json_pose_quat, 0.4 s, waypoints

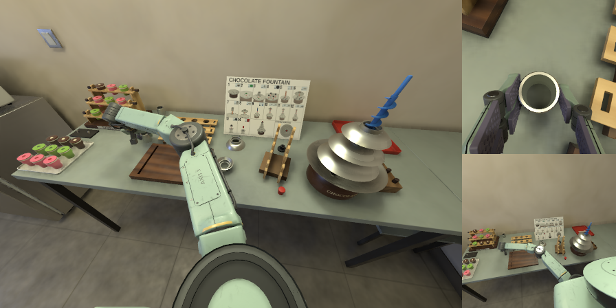R 821 540 45, 54 19 -82, 32 -95 0, 43. Base. Camera 237 10 551, 70 9 -71, 12 -99 0
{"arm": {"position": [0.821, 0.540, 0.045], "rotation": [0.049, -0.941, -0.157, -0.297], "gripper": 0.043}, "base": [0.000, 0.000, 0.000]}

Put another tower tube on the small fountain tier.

{"arm": {"position": [0.822, 0.540, 0.064], "rotation": [0.050, -0.941, -0.157, -0.297], "gripper": 0.035}}
